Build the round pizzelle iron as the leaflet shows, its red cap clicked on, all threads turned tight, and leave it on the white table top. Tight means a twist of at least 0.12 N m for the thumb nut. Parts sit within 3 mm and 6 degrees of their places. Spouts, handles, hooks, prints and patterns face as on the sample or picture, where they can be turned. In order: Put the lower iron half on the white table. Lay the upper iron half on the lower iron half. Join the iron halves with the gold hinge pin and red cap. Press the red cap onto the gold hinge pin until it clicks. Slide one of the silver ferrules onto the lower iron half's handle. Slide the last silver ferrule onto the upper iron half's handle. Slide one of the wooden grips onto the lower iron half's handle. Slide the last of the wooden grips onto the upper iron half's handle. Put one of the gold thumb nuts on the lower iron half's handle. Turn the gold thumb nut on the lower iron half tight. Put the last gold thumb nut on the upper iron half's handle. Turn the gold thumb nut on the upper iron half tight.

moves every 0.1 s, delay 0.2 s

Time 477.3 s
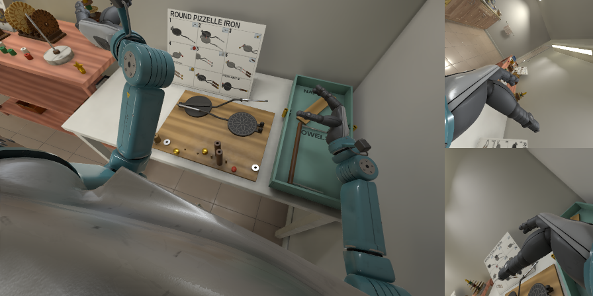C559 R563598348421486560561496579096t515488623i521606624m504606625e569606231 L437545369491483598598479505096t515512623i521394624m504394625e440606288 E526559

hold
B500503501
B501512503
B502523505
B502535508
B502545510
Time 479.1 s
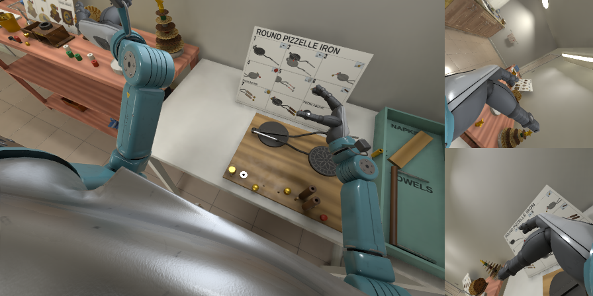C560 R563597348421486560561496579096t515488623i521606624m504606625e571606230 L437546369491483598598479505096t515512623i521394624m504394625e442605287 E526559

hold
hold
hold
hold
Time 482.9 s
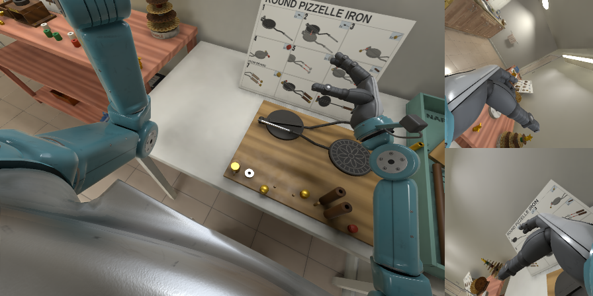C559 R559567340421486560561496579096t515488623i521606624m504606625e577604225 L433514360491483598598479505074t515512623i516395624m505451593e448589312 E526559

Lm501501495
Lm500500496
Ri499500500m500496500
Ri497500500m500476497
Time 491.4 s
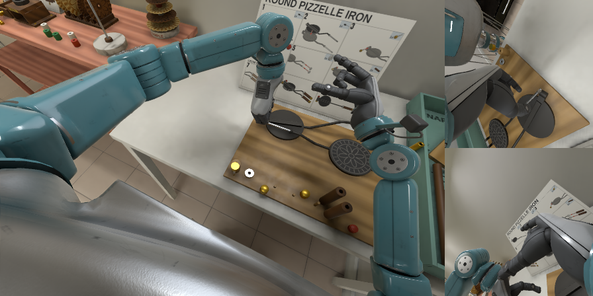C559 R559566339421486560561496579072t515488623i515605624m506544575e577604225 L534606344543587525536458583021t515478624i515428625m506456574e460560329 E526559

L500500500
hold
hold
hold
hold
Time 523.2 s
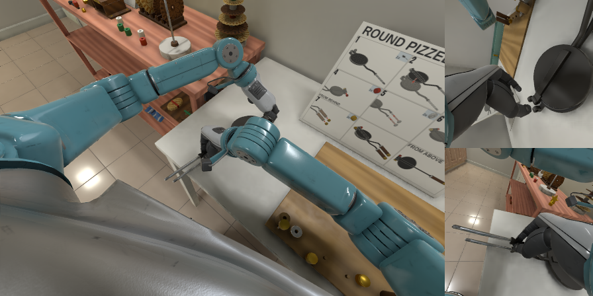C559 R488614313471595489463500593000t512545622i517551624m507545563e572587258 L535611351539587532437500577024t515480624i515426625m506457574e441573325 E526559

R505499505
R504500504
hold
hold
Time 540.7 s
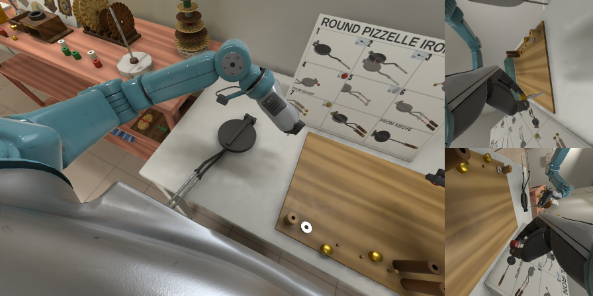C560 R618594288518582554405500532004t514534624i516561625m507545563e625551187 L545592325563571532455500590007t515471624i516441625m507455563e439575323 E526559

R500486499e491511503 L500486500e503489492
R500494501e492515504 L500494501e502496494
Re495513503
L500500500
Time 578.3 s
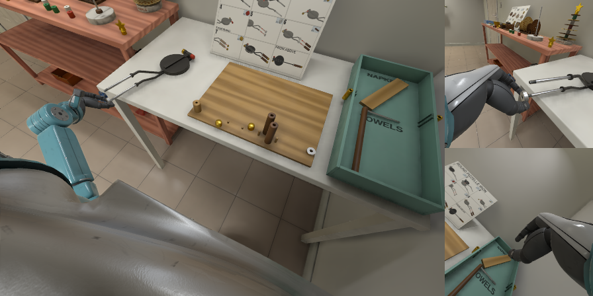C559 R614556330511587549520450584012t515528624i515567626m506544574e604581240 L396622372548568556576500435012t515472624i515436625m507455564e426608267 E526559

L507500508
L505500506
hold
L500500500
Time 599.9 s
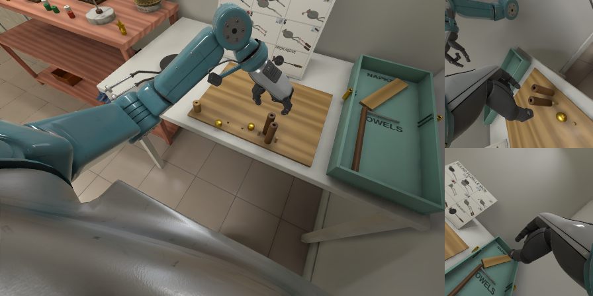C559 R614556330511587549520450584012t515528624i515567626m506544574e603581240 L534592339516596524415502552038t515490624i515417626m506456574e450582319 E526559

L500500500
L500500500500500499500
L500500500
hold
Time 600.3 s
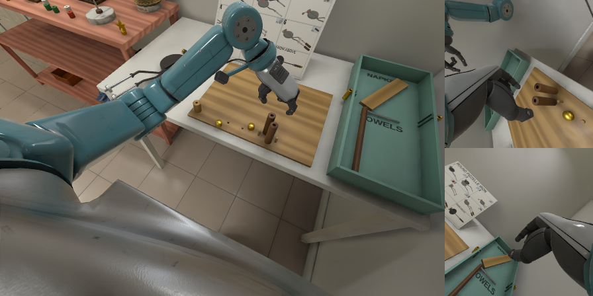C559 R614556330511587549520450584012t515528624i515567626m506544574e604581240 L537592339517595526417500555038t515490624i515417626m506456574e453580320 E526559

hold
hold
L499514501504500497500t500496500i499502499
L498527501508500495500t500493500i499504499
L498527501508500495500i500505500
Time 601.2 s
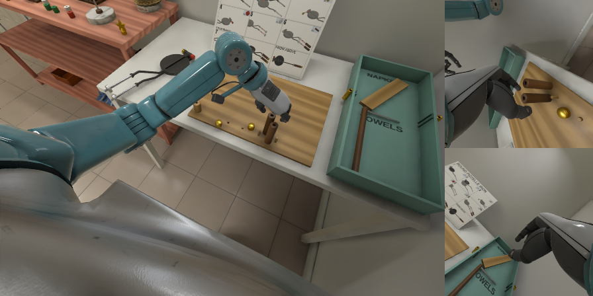C559 R614556330511587549520450584012t515528624i515567626m506544574e604581240 L536603340523591535417500555028t515483624i515423625m506456574e447586315 E526559

Lt501498500i501503500
Lt500499500i501500500
Lt500500501
Lt500501500i500499500
Lt500495500i499505500
Lt500489499i499511500
Lt500488500i500511500
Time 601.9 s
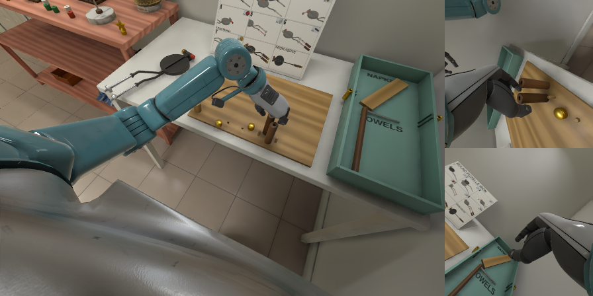C559 R614556330511587549520450584012t515528624i515567626m506544574e604581240 L536605340523591535417500555025t515481625i516426625m506456574e447587314 E526559

Lt500489500i501512500
Lt500491500i501505500
Lt501496498i501506498
Lt502484494i503517493m500500497
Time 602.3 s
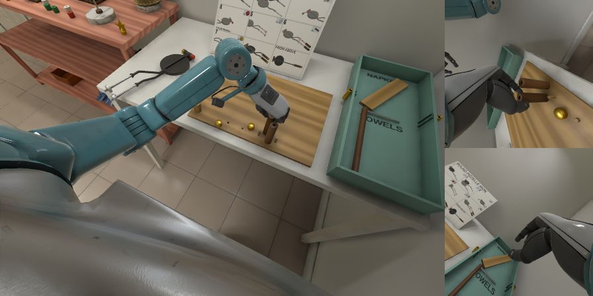C559 R614556330511587549520450584012t515528624i515567626m506544574e604581240 L536605340523591535417500555009t515470625i515436626m506456574e447587314 E526559

Lt504474488i505528487
Lt504470487i505528487m500500497
Lt504469487i505528487m500500497
Lm500500497
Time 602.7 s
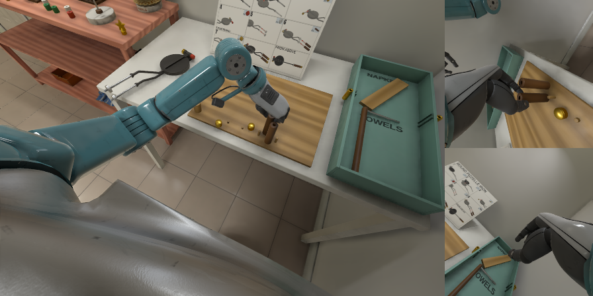C559 R614556330511587549520450584012t515528624i515567626m506544574e604581240 L536605340523591535417500555007t515470624i516439625m506456572e447587314 E526559

Lm500500497
Lm500500497
L500499500
L500493500m500500497
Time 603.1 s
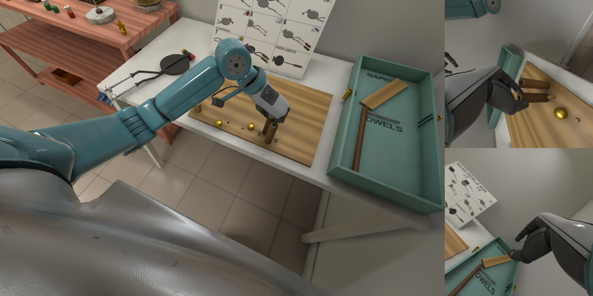C559 R614556330511587549520450584012t515528624i515567626m506544574e604581240 L536605340523591535417500555007t515469624i516439625m507456568e447587314 E526559

L498485501500500499500
L491479504498497497500m500500497
L482478509496493494500
L468484516492487490500e471507492
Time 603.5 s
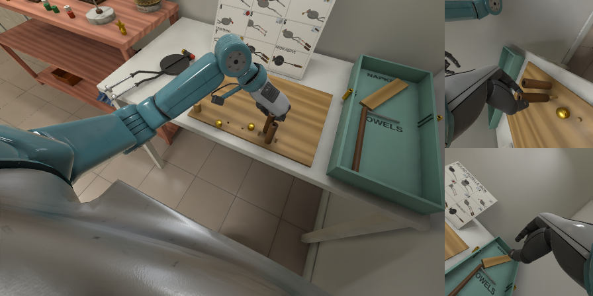C559 R614556330511587549520450584012t515528624i515567626m506544574e604581240 L536602340523591535417500555007t515469624i516439625m507456565e447586315 E526559

L456492522489483487500e459512483
L450496524488481485500e454512477
L449496525488480484500e456510474
L449497523488480485500e460509471
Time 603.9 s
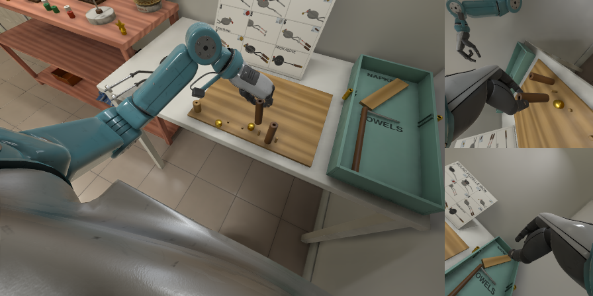C559 R614556330511587549520450584012t515528624i515567626m506544574e604581240 L521595347532590529409520536007t515469624i516439625m507456563e430590309 E526559

L448498521488480485500e465509469
L448499519488479484500
L447499517487479484500
L446499515487479484500
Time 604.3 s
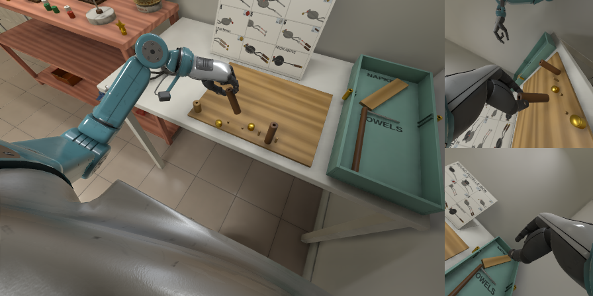C559 R614556330511587549520450584012t515528624i515567626m506544574e604581240 L502593355543587525410543507007t515469624i516439625m507456563e418592300 E526559

L446500513487479484500
L446500510488479484500
L445501508487479484500e496509465
L445501505487479484500
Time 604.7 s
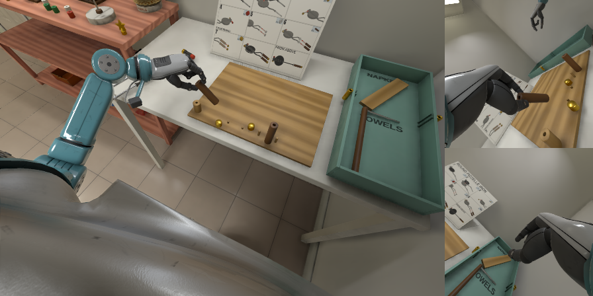C559 R614556330511587549520450584012t515528624i515567626m506544574e604581240 L480593361556579524426561471007t515469624i516439625m507456563e409596285 E526559

L446502504487479484500
L446503502487478483500
L446504501487478483500
L446506499487479484500
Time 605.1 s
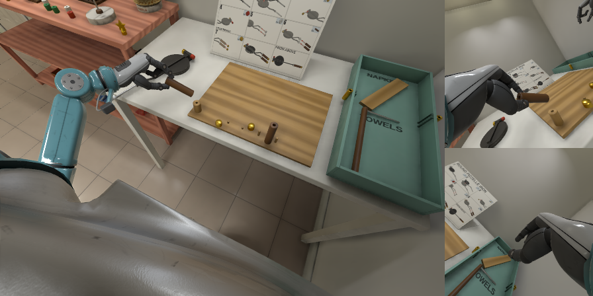C559 R614556330511587549520450584012t515528624i515567626m506544574e604581240 L456592364566569529456567441007t515469624i516439625m507456563e407599271 E526559

L446508498487479484500
L447510496487479484500
L448512493487480484500
L448514491488480484500
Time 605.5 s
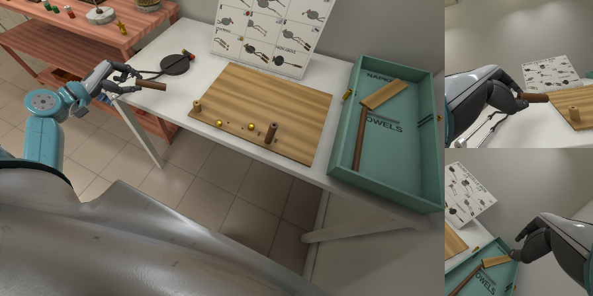C559 R614556330511587549520450584012t515528624i515567626m506544574e604581240 L433594364571559539494560420007t515469624i516439625m507456563e408600259 E526559

L449516489488480485500t505469487m500499499
L451518487488481485500
L452519485489481486500
L453521484489481486500
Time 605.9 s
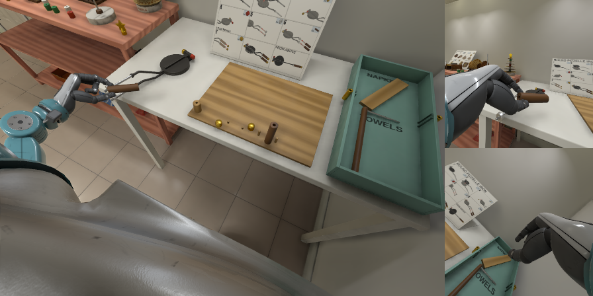C559 R614556330511587549520450584012t515528624i515567626m506544574e604581240 L411600361571550550531541414007t515469624i516439625m507455563e408600250 E526559

L453521484489482486500
L454523485489482486500
L459525488489483487500
L478528498492488491500
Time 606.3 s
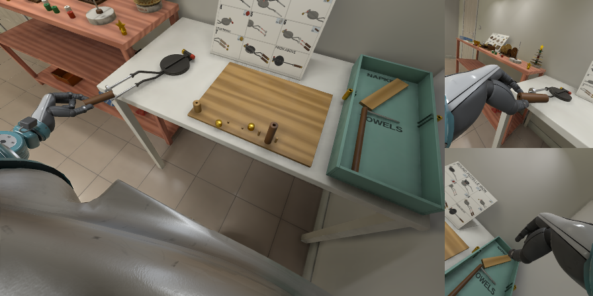C559 R614556330511587549520450584012t515528624i515567626m506544574e604581240 L390608354566544561560518422007t515469624i516439625m507455562e408598244 E526559

L498528508496494496500
L508520512
L508510509
L504503505
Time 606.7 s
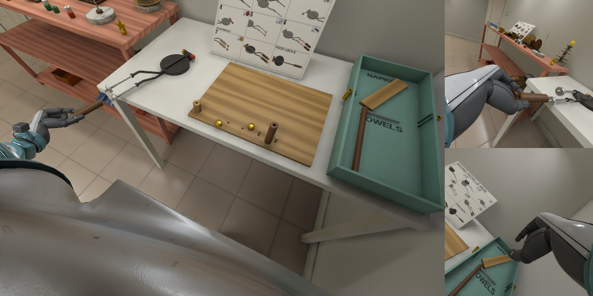C559 R614556330511587549520450584012t515528624i515567626m506544574e604581240 L380619353561542567574500433007t515469624i516439625m507455562e408598244 E526559

hold
hold
hold
hold
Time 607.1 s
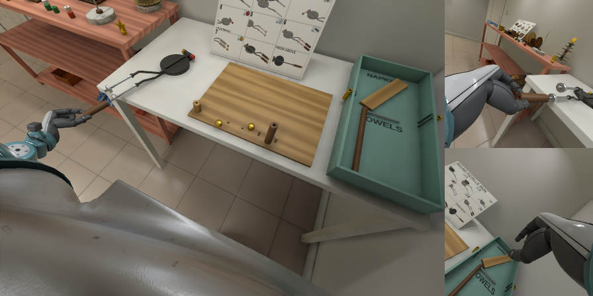C559 R614556330511587549520450584012t515528624i515567626m506544574e604581240 L382622356560543567575500433007t515469624i516439625m507455562e409599246 E526559

L502502501502499499500
L504504503503499497500t506469487
L504504504
L504501505501500499500
L503500504
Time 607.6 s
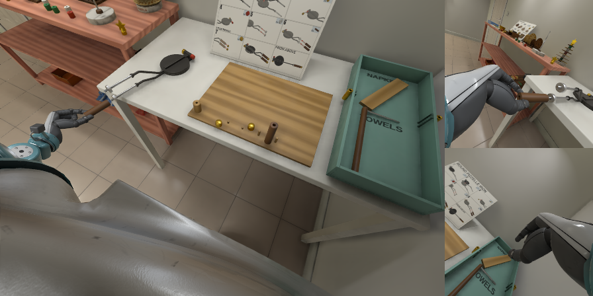C559 R614556330511587549520450584012t515528624i515567626m506544574e604581240 L383623357561540569575500434007t516469624i516439625m507455562e410600246 E526559

L504500504
L505500505
L506500507
hold
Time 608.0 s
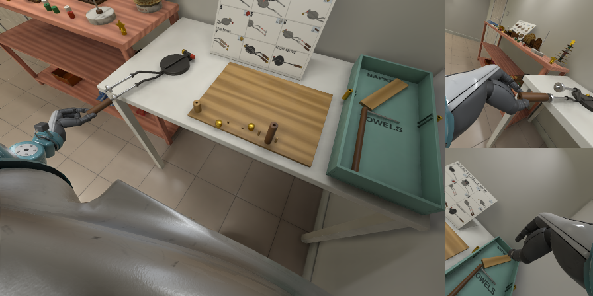C559 R614556330511587549520450584012t515528624i515567626m506544574e604581240 L385623359561539569575500434007t517469624i516439625m507455562e411601248 E526559

hold
hold
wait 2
L503500504
L507500508
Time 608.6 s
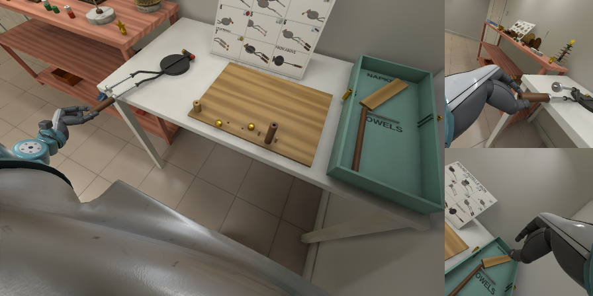C559 R614556330511587549520450584012t515528624i515567626m506544574e604581240 L386623360561539569575500434007t517469624i516439625m507455562e411601249 E526559

L511500512
L513500514
L514500516
L516500518
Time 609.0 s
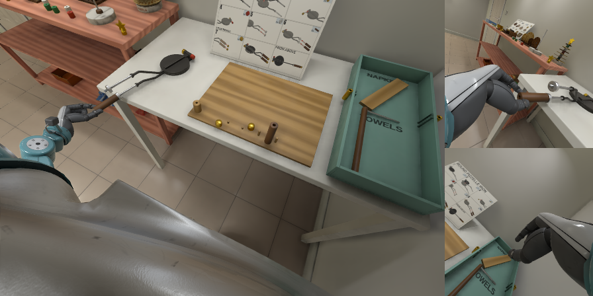C559 R614556330511587549520450584012t515528624i515567626m506544574e604581240 L389623364561539569575500434007t517469624i516439625m507455562e412602250 E526559

L517500519
L517500519t503469486
L514500516
L510500512
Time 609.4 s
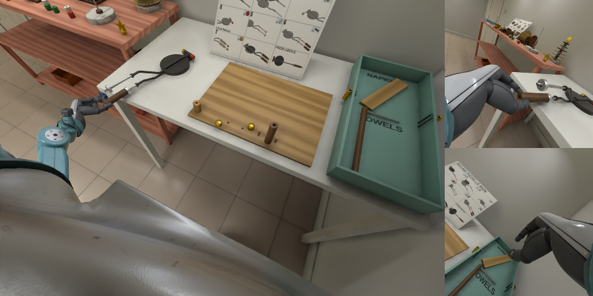C559 R614556330511587549520450584012t515528624i515567626m506544574e604581240 L396623371561539569575500434007t517469624i516439625m507455562e414603255 E526559

L506501508
L504501505
hold
hold
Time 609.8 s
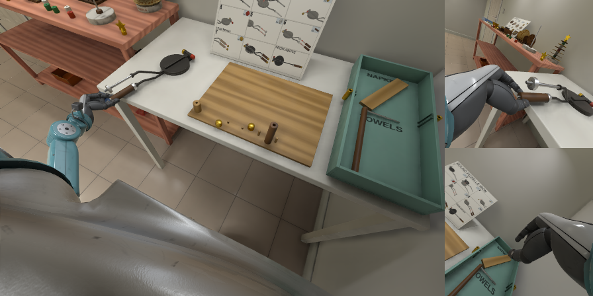C559 R614556330511587549520450584012t515528624i515567626m506544574e604581240 L400623376561539569575500434007t517468624i516439625m507455562e416604259 E526559

hold
Lt501484495i502515495
Lt500501500i500501500
Li500499500
Lt500501500i500499500
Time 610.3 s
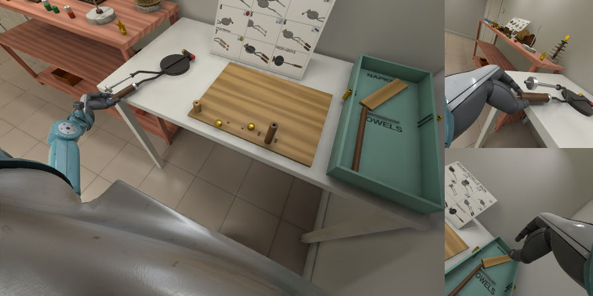C559 R614556330511587549520450584012t515528624i515567626m506544574e604581240 L400623376561539569575500434007t517469624i516438625m507455562e416604260 E526559

Lt500501500i500498500
Lt500502500i500498500
Lt499507500i500493500m500501504
Lm500502507
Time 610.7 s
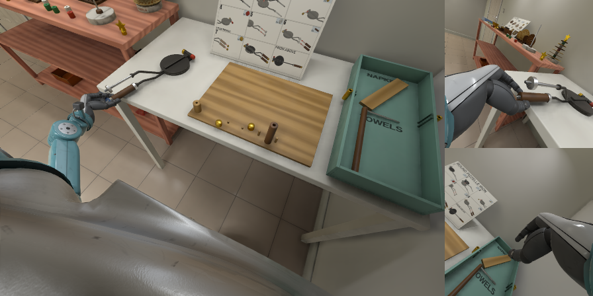C559 R614556330511587549520450584012t515528624i515567626m506544574e604581240 L400623376561539569575500434011t517471624i516435625m507455562e416604260 E526559

Lt499504500m500501508
Lm500501507
L498499498m500500505
L495499494
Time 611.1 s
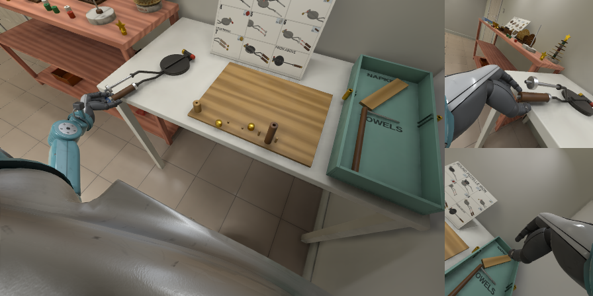C559 R614556330511587549520450584012t515528624i515567626m506544574e604581240 L400623376561539569575500434019t516477624i516429625m507457570e416604260 E526559

L491498490
L489498487
L490498489
L495499494
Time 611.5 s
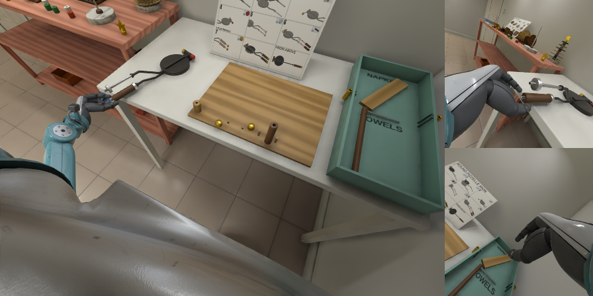C559 R614556330511587549520450584012t515528624i515567626m506544574e604581240 L397623373561539569575500434020t516478624i516429625m507457574e415604258 E526559

hold
hold
hold
hold
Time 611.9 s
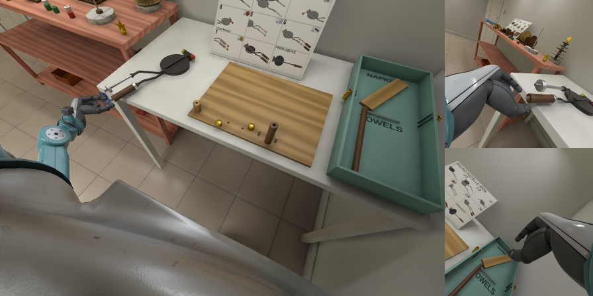C559 R614556330511587549520450584012t515528624i515567626m506544574e604581240 L395622371561539569575500434020t516478624i516429625m507457574e414603255 E526559

hold
hold
hold
hold
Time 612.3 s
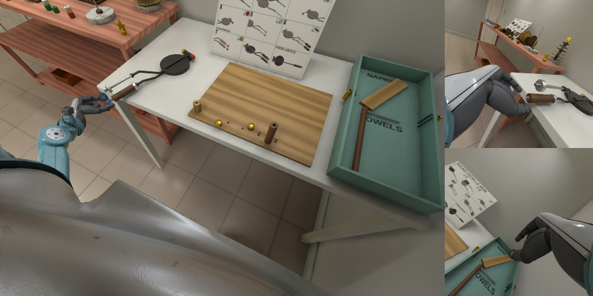C559 R614556330511587549520450584012t515528624i515567626m506544574e604581240 L396622371561539569575500434020t516478624i516429625m507457574e414603255 E526559

hold
hold
hold
hold
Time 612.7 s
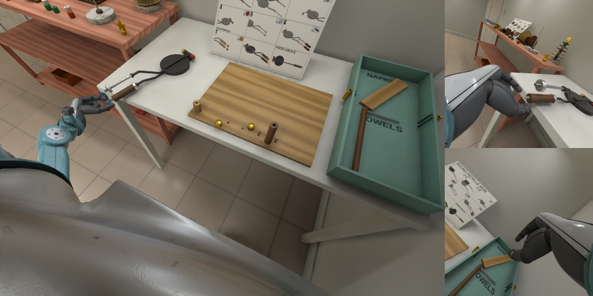C559 R614556330511587549520450584012t515528624i515567626m506544574e604581240 L396622371561539569575500434020t516478624i516429625m507457574e414603255 E526559

hold
hold
hold
L497490496500503501500t499506500i499494500
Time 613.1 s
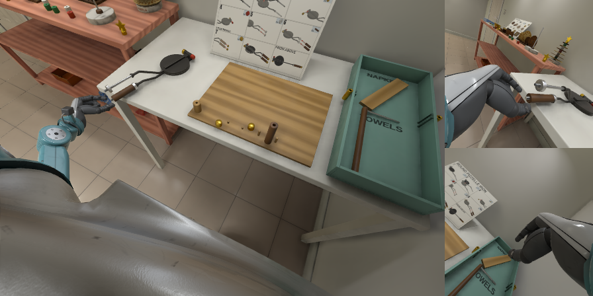C559 R614556330511587549520450584012t515528624i515567626m506544574e604581240 L396622371561539569575500434020t516478624i516429625m507457574e414603255 E526559

L496478492501506501500t499512500i499488500
L499463493501510502500
L504452497501514503500i500494500
L507447499501516504500
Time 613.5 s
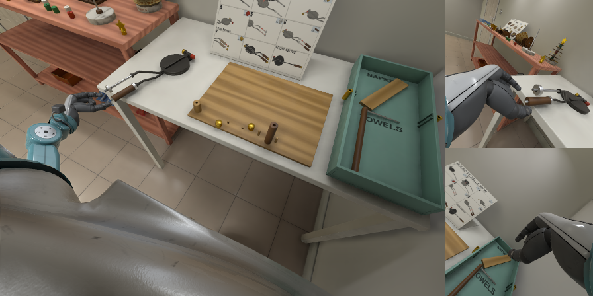C559 R614556330511587549520450584012t515528624i515567626m506544574e604581240 L395616369564539566571501430032t515485624i515420625m507457574e411602254 E526559

L510447499501517505500
L516450498504520506500
L524454496507523507500
L531462494509524507500
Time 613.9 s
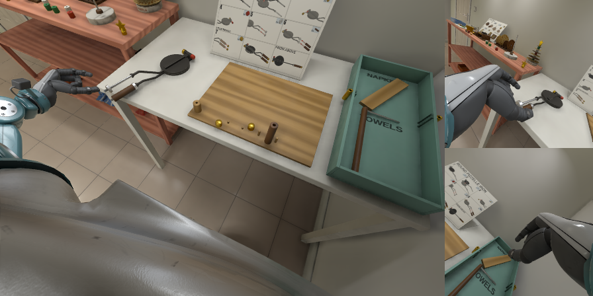C559 R614556330511587549520450584012t515528624i515567626m506544574e604581240 L399594368575543550552507415038t514490624i515417625m507457574e399594255 E526559

L537470492512525508500
L540480491514526508500
L542487491514525508500
L544492491515525508500
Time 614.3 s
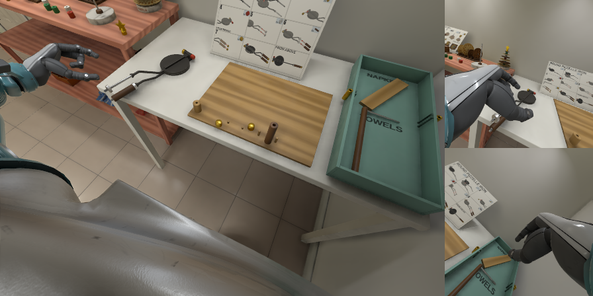C559 R614556330511587549520450584012t515528624i515567626m506544574e604581240 L415579363584548525513527405038t514490624i515417625m507457574e393589264 E526559

L546495490516525508500
L546498490516524507500
L546499489516524507500
L547499489516524508500
